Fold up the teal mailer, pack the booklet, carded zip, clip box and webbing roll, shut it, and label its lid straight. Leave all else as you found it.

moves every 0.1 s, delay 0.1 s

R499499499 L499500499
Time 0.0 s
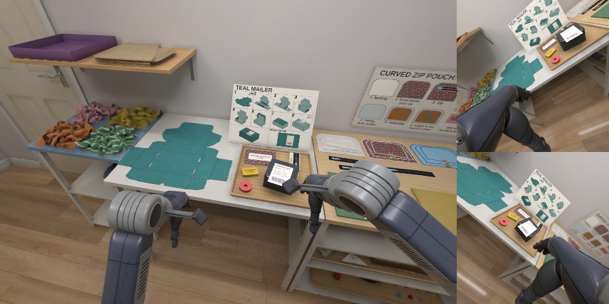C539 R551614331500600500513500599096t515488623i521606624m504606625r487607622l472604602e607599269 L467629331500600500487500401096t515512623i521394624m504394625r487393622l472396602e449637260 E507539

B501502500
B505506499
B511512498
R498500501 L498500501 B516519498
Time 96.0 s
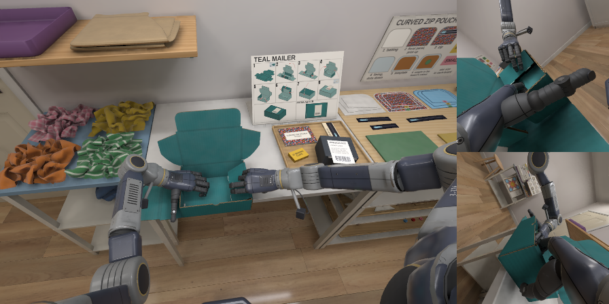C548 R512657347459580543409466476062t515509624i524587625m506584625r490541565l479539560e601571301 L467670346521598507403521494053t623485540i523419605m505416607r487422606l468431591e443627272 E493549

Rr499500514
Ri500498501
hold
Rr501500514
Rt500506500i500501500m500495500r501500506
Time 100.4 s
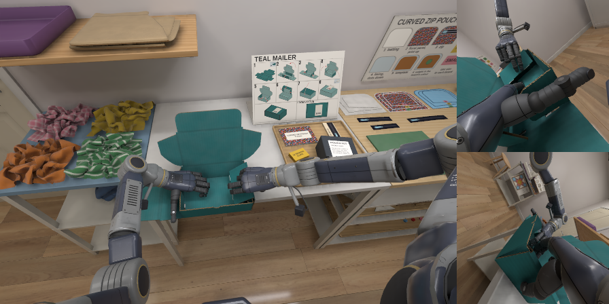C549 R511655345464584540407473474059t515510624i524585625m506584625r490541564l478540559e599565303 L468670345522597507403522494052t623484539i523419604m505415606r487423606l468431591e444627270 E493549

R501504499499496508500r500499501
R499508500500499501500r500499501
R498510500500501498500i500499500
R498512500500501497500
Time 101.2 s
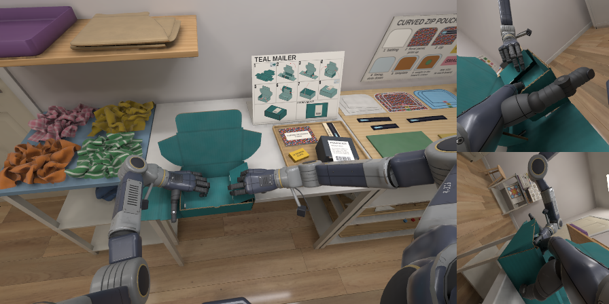C548 R511658345455581539411465470063t515506624i524584625m506584625r490542562l478540559e599571303 L468670346522597507403523493053t623484539i523419604m505415606r487422606l468431591e444627271 E493549

R499514500t501507501r501497506
Rt502509500
R502509501t502510500
Rt502511500r501496504
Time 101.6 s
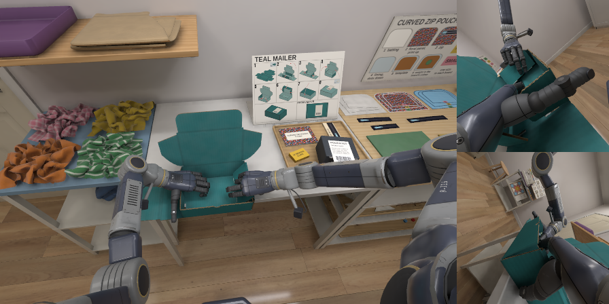C548 R510659345459582539409469471065t514504624i524584625m506584625r490542565l478540559e598571304 L468670346522597507403523493053t623484539i523419604m505415606r487422606l468431591e444627271 E493549

Rt503512500
Rt503513500r501495505
Rt503514500 Lt498488505
Lt496480509
Rt503515500r501495504 Lt493473513
Rt503516500 Lt491475512
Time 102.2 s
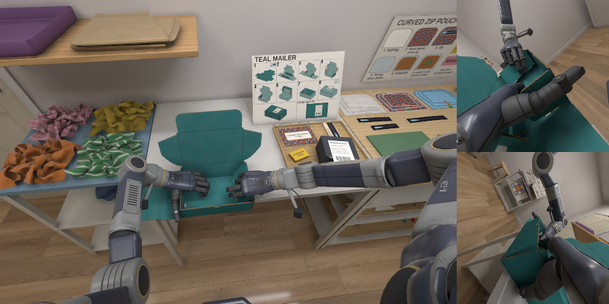C548 R510659345460583539409470471064t514505624i524584625m506584625r490542565l478540559e598571304 L468670346522597507403523493038t621470546i523419604m505415606r487422606l468431591e444627271 E493549

Rt503517500 Lt490478510
Rt504518499r501495505 Lt489477509
Rt504519499r501495505 Lt490480507
Rt504520499r501494505 Lt491483507
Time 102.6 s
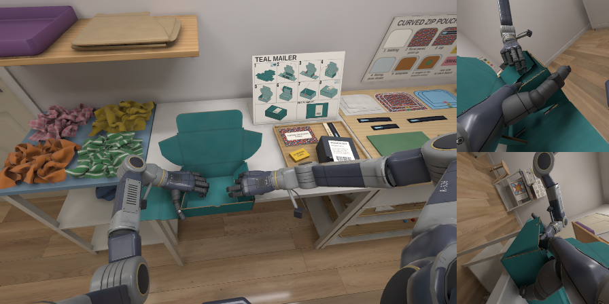C548 R510660345460583540409470471064t514505624i524584625m506584625r490541565l478540559e599570304 L467670346523597506403524495023t616454552i523418605m505414607r487422606l468431591e444627272 E493549

Rt504521499
Rt504522499r501494506
Rt504523499
Rt504524498r502495507
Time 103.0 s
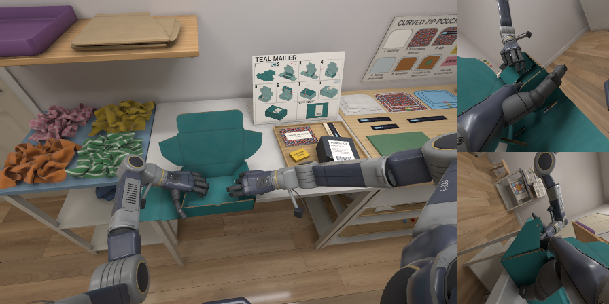C548 R511660345461583540409471471064t514505624i524584625m506584625r490540565l478540559e599570304 L467670346524597506403524496018t614449553i523419605m505414607r487422606l468431591e444627272 E493549

Rt504525498
Rt504526498
hold
Rt501509500i500495500m500495500r500498503
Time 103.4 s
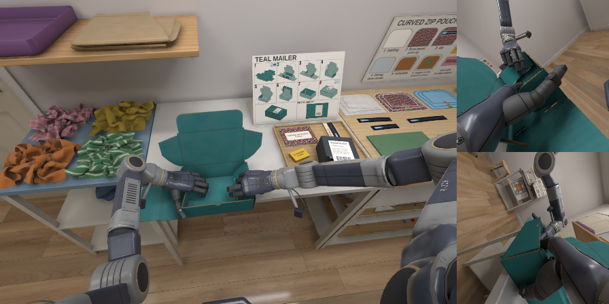C548 R511659345461583540409471471064t515505624i524584625m506584625r490540565l478540559e599570304 L467670345524597505403524496018t614450552i523419605m505414607r487422606l468431591e444627272 E493549

R501509499498500504500t501504500r500499502
R501508499t501502500i500495500m500495500r500500501
Rt501503500i500495500m500495500
R502506500499500503500i500495500m500495500
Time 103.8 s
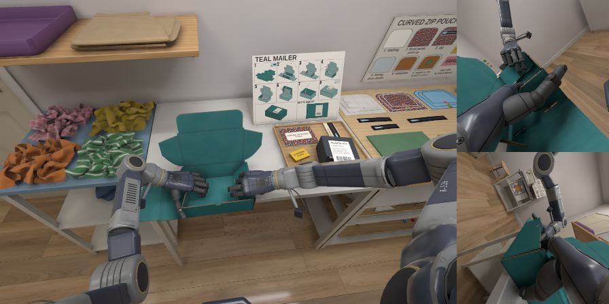C548 R511660345459583539409469471061t514503624i524579625m506579625r490541564l478540559e599570304 L467670345524597505403524496019t614450552i523419605m505414607r487422606l468431591e444627272 E493549

Rt501503501i500495500m500495500
R502505499499500503500i500495500m500495500
R502504499i500495500m500495500
R502504499t501502500i500495500m500495500
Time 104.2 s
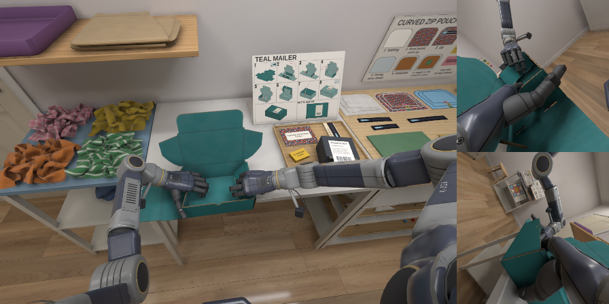C548 R511660345457582538410467470056t514501624i524572625m506572625r490542564l478540559e599571304 L467670345524597505403524496017t614449553i523419605m505414607r487422606l468431591e444627272 E493549

R502504499500499501500t501501500i500495500m500495500
R502502499500499502500i500495500m500495500
R503498499499499503500i500495500m500495500
R503495499499499504500i500495500m500495500
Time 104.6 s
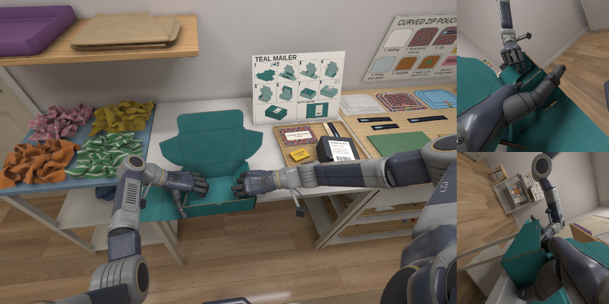C548 R511659345456581538411466469050t514500624i524566625m506566625r490541565l478540559e599571303 L467670345524597505403524496016t613447553i523419605m505414607r487422606l468431591e444627271 E493549

R503493499499499504500i500499500m500495500
R503493500500499504500i500501500m500495500
R503495501500499503500m500495500e504504495
R503497500500499502500m500495500e503505496
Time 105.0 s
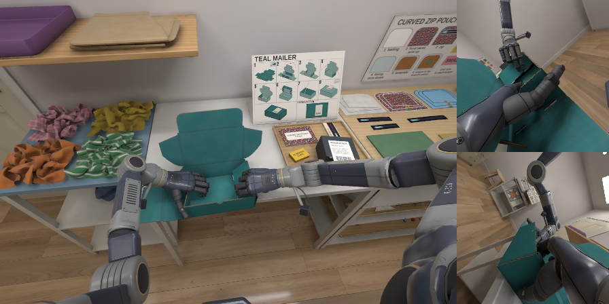C549 R512656345451579536414461468047t515501624i524566626m506560625r490540566l478540559e600571302 L467670345523597506403524495015t613446554i523418605m505414607r487422606l468431591e443627271 E493549

R504498500500499502500t500506500i500497499m500499499e502501498 Lt495486493
R504499500t501511501i500495499m500498498r500500499l501500499e501501499
Rt501515500i499493498m500495497r500500497l501500497e500500500
Rt501509500i499495499m500496498 Lt496489496
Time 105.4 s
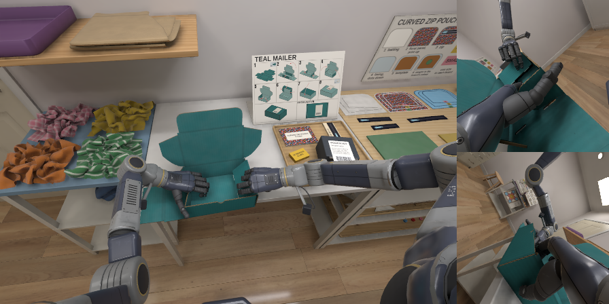C549 R514655345449578536415459467040t515505624i524563625m506558625r490540565l479540559e601572300 L467670345524597507403524495012t612443549i523417604m505413607r487422606l468431591e444627271 E493549

Rr500500497l501500497
R498499499t501508500m500498499r500500497
Rt501510500l500500498
Rt501511500i500498499m500498499r500500497l500500498
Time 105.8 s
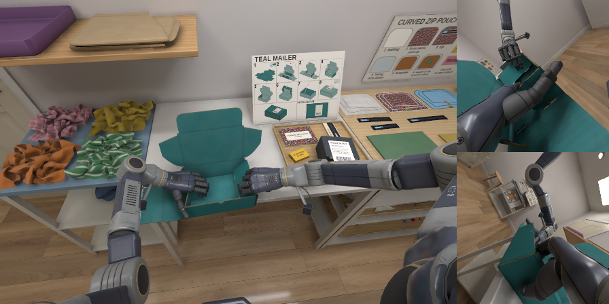C549 R514656345449578536415459467036t515507624i523560625m506555624r490540561l479540555e601572300 L467670345524597508403524496012t613442548i523417604m505413607r487422606l468431591e443627270 E493549

R499499499499498501500t501516499i500494499m500493499l500500498
R499499500499496503500i500493499r500501497l500501498e498508500
R499499500500495504500t501516498l500501498
R500499500499495505500t501516499i499496500m499495499e497511500
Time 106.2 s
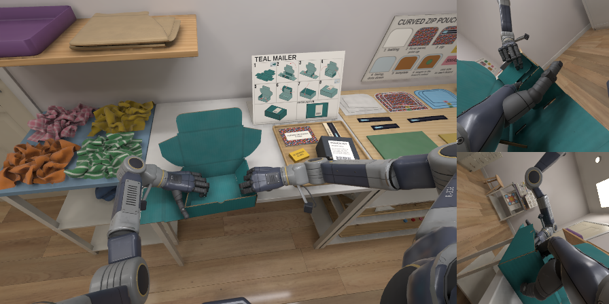C549 R514656345446577533417457464029t515510624i523555624m507551624r490541558l479540553e601573300 L467670345524597508403525496012t613442548i523417604m505413607r487422606l468431591e443627270 E493549

R499500499499496504500t500515499r499501499l500501499
R497503499i500498500r499501499l500501499
R495506498500499500500
R495507498500500499500r500501499
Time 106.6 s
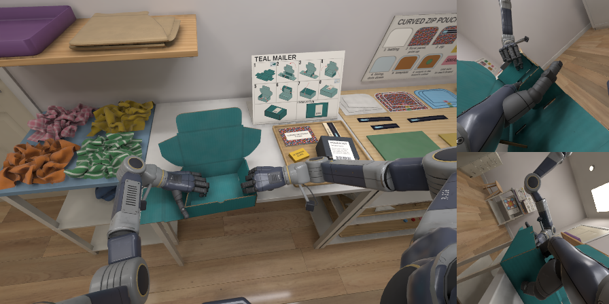C549 R515656345442575531420454461024t514513624i523553624m506550624r490542557l478542551e600576300 L467670345524597508403524496012t613442548i523417604m505413607r487422606l468431591e443627270 E493549

R493509498t502512499
R492510498500500499500t503508500i500501500m500499500
R491512498t503505500r500500501l501500501
R490515498499500499500m500499499r500499503l501499502
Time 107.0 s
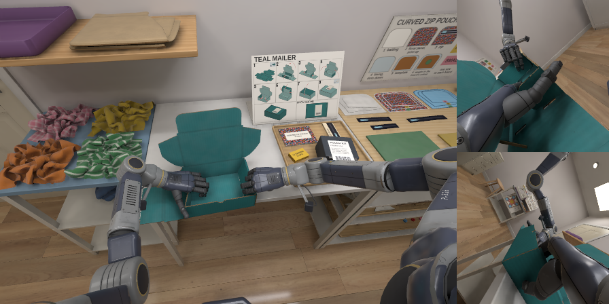C548 R514657346444576533418457462023t513513624i523553624m506550625r490543555l478542551e600576301 L467670346524597508403525495012t613442548i523417604m505413607r487422606l468431591e443627271 E493549

R490515497499500499500l501499503
Rr500498505
Ri500499500
hold
hold
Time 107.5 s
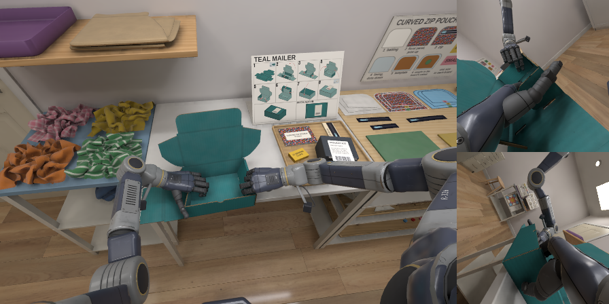C548 R514658346445577534417458462025t513512624i523554624m506550624r490542555l478541553e599576301 L467670346524597508403525495012t613442548i523417604m505414607r487422606l468431591e443627272 E493549

R492514498499500497500l500500501
R493513499499501494500r500499506l500499502
R493512500499502493500t502508500r500499507
R495511501499503493500t502508500
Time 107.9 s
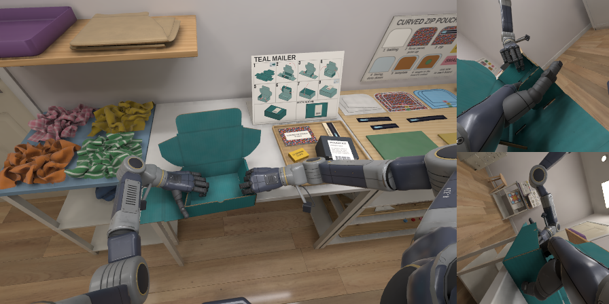C548 R514658346450579536415462464024t514513624i523553624m506550624r489542554l478540555e600575302 L467670346524597508403525495012t613442548i523417604m505414607r487422606l468431591e443627272 E493549

R496510502500503493500t502513499i499495499m500493499
R497510502500503493500t502514499i499494499l501500500
R498509502500503493500t502515498i499493499m499492498
R499508502500503492500t501517498i499494499m499493497r501499505
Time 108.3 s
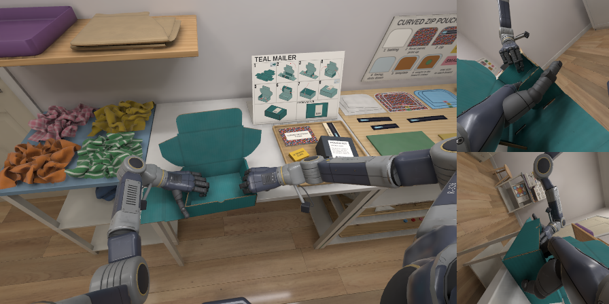C548 R515658347460583539410472468017t515516624i523549624m506547625r489542556l478540555e600570302 L467670346524597508403525495011t613442548i523417604m505413607r487422606l468431591e443627271 E493549

R499507501500503493500t501518497i499494498
R500506501500503493500t501518497i499493498m499493497l501501499
R500505501500504493500t501519496i498492497m499492496r500499504
R501504502500504493500t501519496i497491496m499491495r500500503
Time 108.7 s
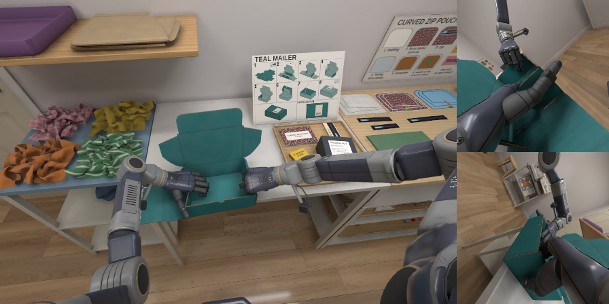C548 R516658347471586542406482472011t515521624i524547625m505546625r490542556l478540555e599565304 L467670346524597508403525495011t613441548i523417604m505413607r487422606l468431591e443627271 E493549

R503503502501503493500t501520495i497491496m499491494l500500499
R504502502501504493500
R506501502501504493500t502521495i497490496m498490494r500500501
R507500502501503494500t502521494i495489495m497489493l501500499
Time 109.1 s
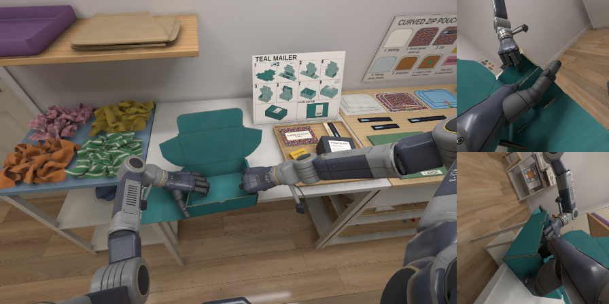C549 R516658347481588544403491477009t515522624i525547625m507546625r490542558l478540554e598561305 L468670345524597507403525495010t612440547i523417604m505413607r487422606l468431591e444627270 E493549

R506500501501503496500 Lt495489497
Rt502523494i495489495m499488493 Lt494487499
Rt503523493i498488494m498487492r500500499l500501499 Lt492485501
Rt503525493i498488494 Lt491485502
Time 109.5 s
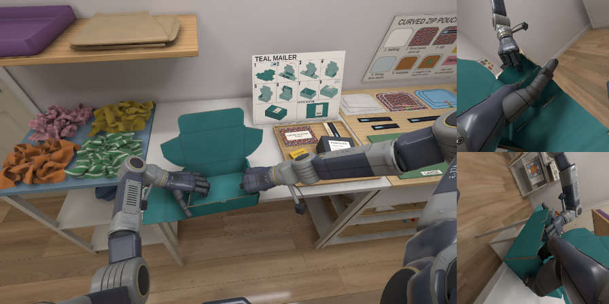C549 R517658347486588545402495479008t514523624i522546624m506546625r490542558l479540553e596558306 L468670345524597507403524495005t611435546i523416604m505413607r487422606l468431591e444627270 E493549

Rt504526492m498487491r500501499l500501499 Lt492489504
Lt493493508
Rt504528491i497487494m498486491l500500499
hold
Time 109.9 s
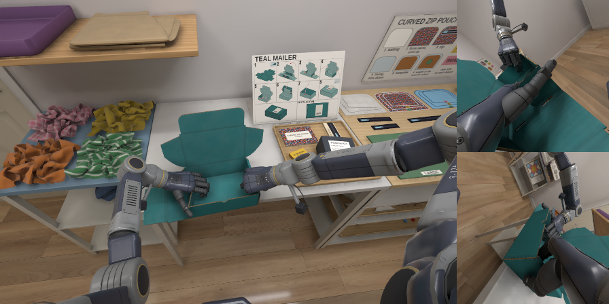C549 R518658347486588545402495479007t515523624i521546624m506545624r490543557l478542552e597558306 L468670345524597507403525495002t609432549i523417604m505413607r487422606l468431591e444627270 E493549

R501500500
R502501501500499499500
R503501502t504529491m498486491r500500499
R503502503500499500500
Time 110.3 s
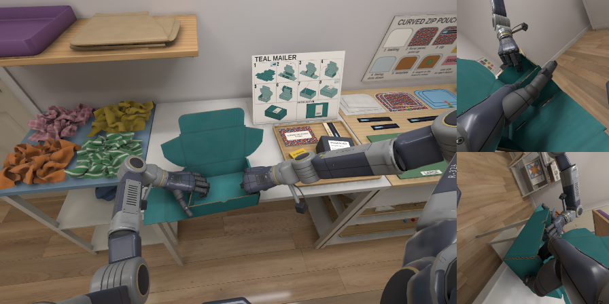C549 R518659348486588545403495478007t515523624i523545624m506545624r490543557l478541552e596558306 L468670345524597506403524495003t609433550i523417604m505413607r487422606l468431591e444627270 E493549

R504503503500499499500
R504506503501501498500
R504509503501502497500
R505511503501502496500
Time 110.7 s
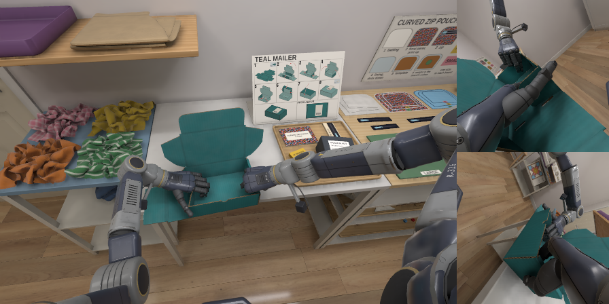C548 R518659348486588545403496478006t515524624i523545624m506545624r490543556l478541551e596558307 L468670345524597506403524495002t609432550i523417604m505413607r487422606l468431591e444627271 E493549

R505512503501502496500t503530490m498488492l500501499 Lt494495507
R506512504 Lt495496509
Lt493495512
Lt490492512
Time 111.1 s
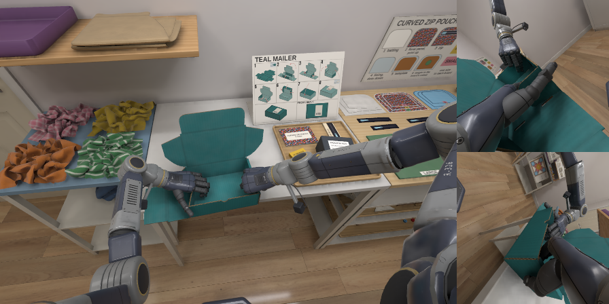C548 R518659349490588546402500479006t514523624i523545624m506544624r490543556l478542551e594557309 L468670346524597506403524494003t608433553i523417604m505413607r487422606l468431591e444627272 E493549

Lt489490510
Lt490489506
hold
R505506503498499503500
R502498502497497508500
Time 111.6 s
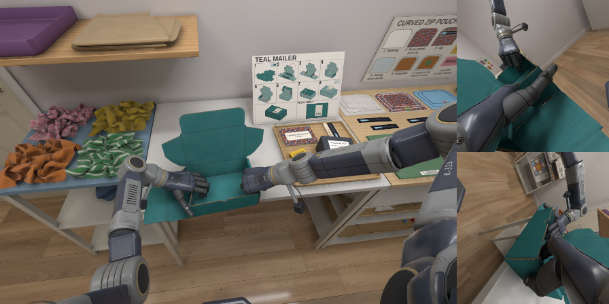C548 R518659349490588547402500479006t514523624i523545624m506544623r490543556l478542551e595557309 L468670346524597506403524495002t607432557i523418604m505413607r487422606l468431591e444627272 E493549

R501497502497495511500
R501498501497494512500
R501500499498495509500t503526492i496490495m498489493
R500504499t502522494i497491496m498490494
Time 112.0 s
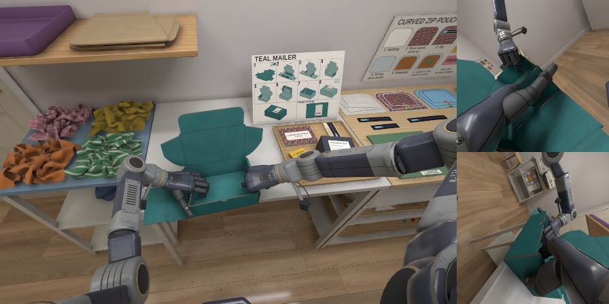C549 R518658348475587542405486473006t515523624i523545624m506545624r490543556l478542551e598562305 L467670345524597506403524495001t607432557i523418604m505414606r487423605l468431591e443627271 E493549

R500508499500500500500
R500511499t502526492m498490493
R501512499t503529491i495489495m498488492
R501512499t503530490
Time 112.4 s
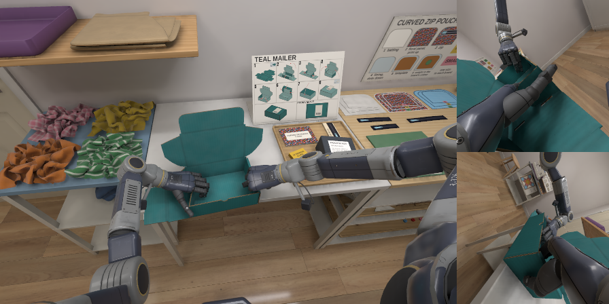C548 R518659349472586542406483472007t515523624i524545624m506545624r490543555l478542550e599564305 L468670345524597506403524495001t606432557i523418604m505414607r487422606l468431591e444627271 E493549

Ri495488494
hold
R500512499500500500500
R501514499t503525493i496491496m499490494r500500501
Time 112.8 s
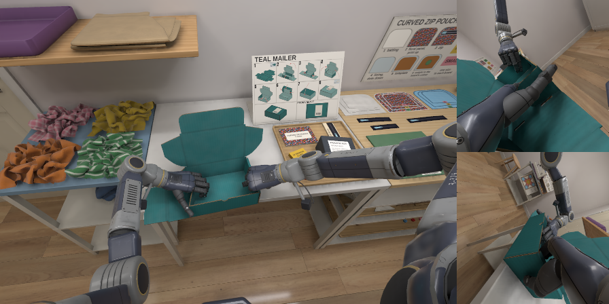C548 R518659349472587541406484471006t514523624i523545624m506544624r490543555l478542550e599563305 L468670346524597506403524495001t606432557i523418604m505414607r487422606l468431591e444627272 E493549

R501517500500500499500t502521495i496493497m499492495
R501520501500501498500t502519496i497493497m499493496
R501522501500501497500t502517496i499494497
R502523501t502515497m499494497
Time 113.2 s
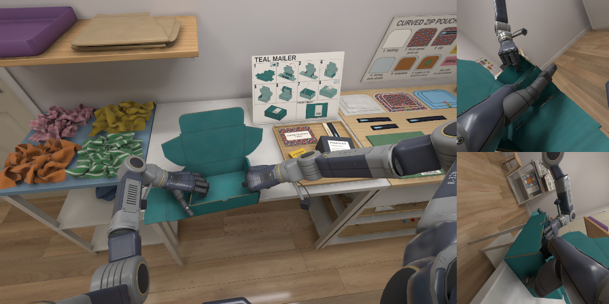C548 R518659350475587543405486472007t514523624i521545624m506545624r489543554l477542550e598563306 L467670346524597506403524495000t606431557i523418604m505414607r487422606l468431591e444627272 E493549

Rt502515497i499495498m498495497
R503519501t502515498
R504515501i500497499m499496498
R503511501t502514497
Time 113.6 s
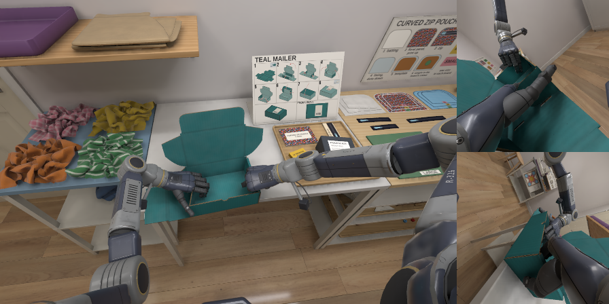C548 R518659350477587543405488472007t514522624i522544624m505544624r489543553l477542550e597562307 L468670346524597506403524495000t605430558i523418604m505414607r487422606l468431591e444627272 E493549

R503507501t502514497m500496498
R503508501500501500500
R502513501
R502517501t501512497
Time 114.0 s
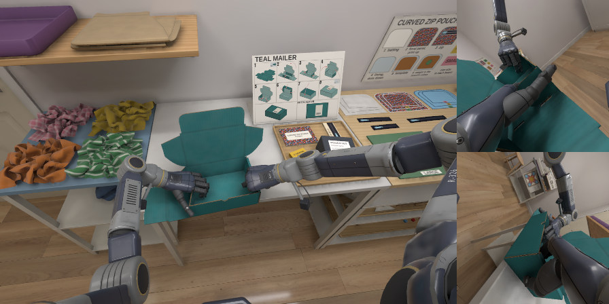C548 R518659349477587543405488472007t515523624i524545624m506545624r490543554l477542550e598561306 L468670345524597506403524495000t605431558i523418604m505414606r487422605l468431591e444627271 E493549

R503521501499501499500
R503522501 Lt493489499
R504522501 Lt493487496
R504518501 Lt492487495
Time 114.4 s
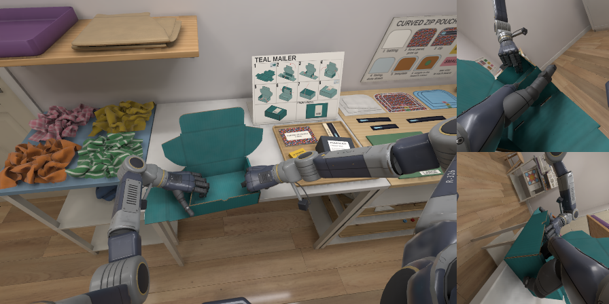C548 R518660350478587544404489473008t514522624i523544624m506544624r489543552l477542550e597562307 L468670346524597506403524495000t605430557i523418604m505414607r487422606l468431591e444627273 E493549

R504514501 Lt492487496
R504509501 Lt492490500
R504504501 Lt493494506
R503503501
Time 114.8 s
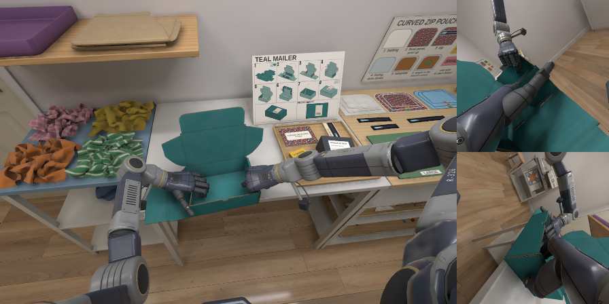C548 R518659350479588543404490473008t514522623i524545624m506545624r489543553l477542550e597561307 L468670345525597507403525496000t605427553i523418604m505414606r487422605l468431591e444627272 E493549

R502503501500501500500
hold
hold
Lt509515497
Lt512528498
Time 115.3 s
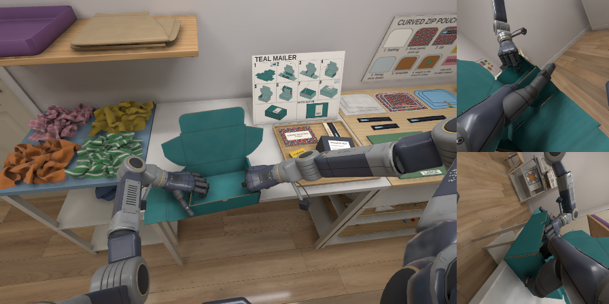C548 R518659349478588543404489473008t515523623i524546624m506545625r490543554l477542550e598561306 L468670345524597506403525495000t605429555i523418604m505414606r487422605l468431591e444627271 E493549

Lt512531499
Lt508524495
Lt504509494
Lt501499495
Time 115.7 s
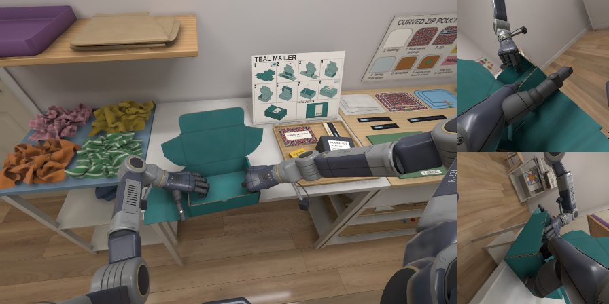C548 R518659349478587543404489473008t515523623i524546624m506545625r490543554l477542550e597561306 L468670345524597506403524494027t618459553i523419604m505415606r487423605l468431591e444627271 E493549

hold
hold
hold
R501502503500501498500t500506499i499498499m500497498r500500501
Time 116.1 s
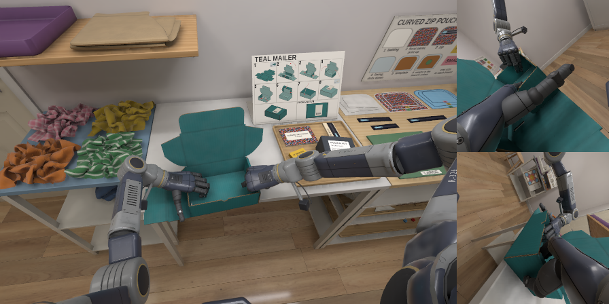C548 R518659349478587543404489473008t515523623i524546624m506545625r490543554l477542550e597561306 L468670345523597506403524494027t620459548i523419604m505415606r487423605l468431591e444627271 E493549

R499501505500502496500t500501500i500501500m500499500r500500501
R498500507501503495500t500498500m500501500r500500501
R497499507501503495500t500498500i501504501m500503500r500500499
R497499504501503495500t500497499i502507502m500504499r500500499
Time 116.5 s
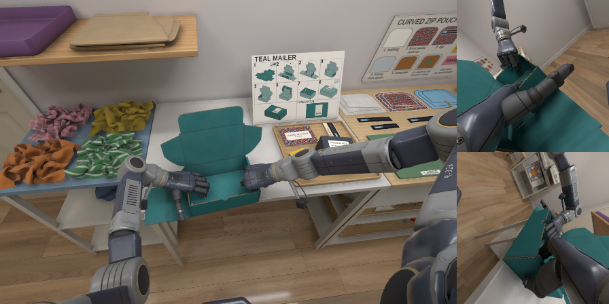C549 R518659351484588544403495476010t515520624i523545624m506546625r490543555l477542551e595559307 L468670345523597506403524494027t620459548i523419604m505415606r487423605l468431591e443627270 E493549

R497501501502504493500t500494500i501514501m500513500r500499502l500499501
R497502499502504492500t500493500i500526500m500520501r500498506l501497503
R498502499502504492500t500498501i501520500m500519501r500498505l501499503
R498503500501503494500t500503501i500512500r500498507l501499506
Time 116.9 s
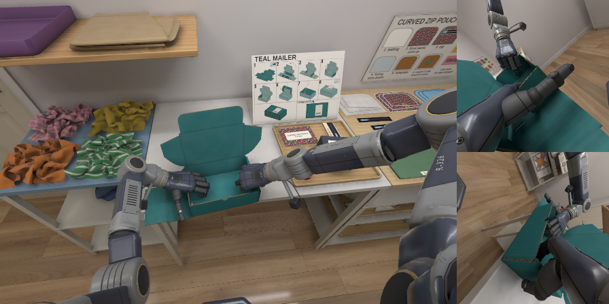C549 R517659352496588547402506482034t515514624i524563625m507563625r490542558l478540552e590554311 L468670345523597506403524494027t620459548i523419604m505415606r487423605l468431591e443627270 E493549

R498503500501502496500t500507500l501499505
R499503500501502497500t500508500i499500500r500500504l500499502
R500503500r500500502l500500502
R499502500500500499500t500505500r500500502
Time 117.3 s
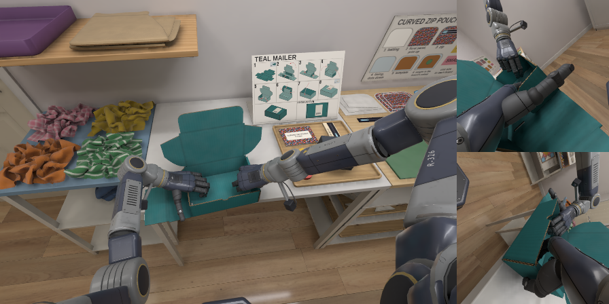C549 R517661352503588548402512485035t515520624i524570625m507570625r490540564l478539557e585552313 L468670345523597506403524494027t620459548i523419604m505415606r487423605l468431591e444627270 E493549

R499502499500500499500
Rt501504500l501500501
Rt501504500
R498501500t501501500i500496500m500496500
R498501501t501500500i500495500m500495500
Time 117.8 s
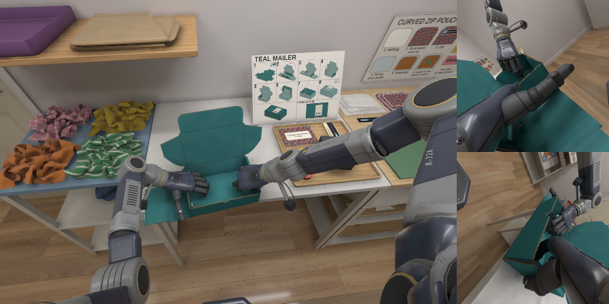C549 R517661352504588548402513486033t514522624i524570625m507570625r490540566l479539559e584551314 L468670345523597506403524494027t620459548i523419604m505415606r487423605l468431591e443627270 E493549

R499500502500499500500i500495500m500495500
R500499503500498500500i500495500m500495500
R501499504i500495500m500495500
R502498503500499501500i500495500m500495500
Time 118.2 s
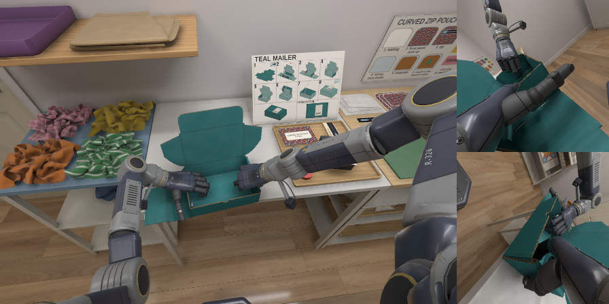C549 R517660353503588548402513484027t515522624i524564625m506564625r490540566l479539559e584550314 L468670345523597506403524494027t620459548i523419604m505415606r487423605l468431591e444627270 E493549

R503497501500499502500i500495500m500495500
R503497500500499502500i500495500m500495500
R503497499500499502500i500494500m500495500
R504498500500499502500i500494500m500495500
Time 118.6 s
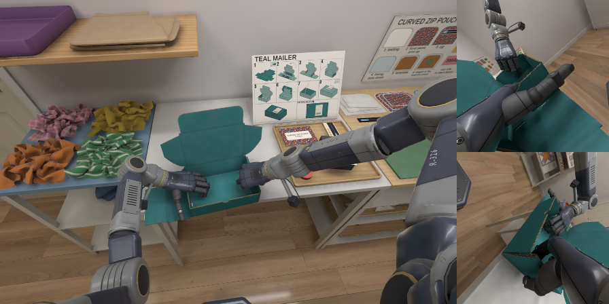C549 R519659353501588548402510482020t515522624i524558626m507558625r490540566l479539559e586551313 L468670345523597506403524494027t620459548i523419604m505415606r487423605l468431591e444627270 E493549

R504499501499499503500i500494500m500495500
R504499502499498503500t500507499i499497499m500498499
R505499502500499503500t501516497i498494497m499495497r500500497l500500498
R506500502500499503500t502526493i497489494m499491494
